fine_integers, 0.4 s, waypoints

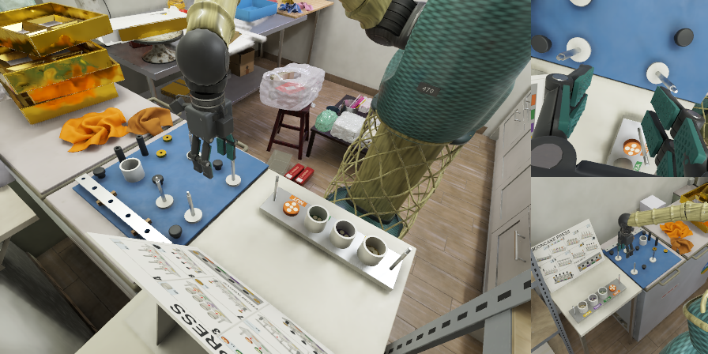R 815 -276 159, -1 0 -100, -100 -9 1, 66. Camera 1092 81 567, -56 -42 -72, -65 76 7
81521,-27626,15902,23164,-21121,-143,6576

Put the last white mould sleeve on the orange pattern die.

87520,-41114,15222,23139,-21099,-63,6579
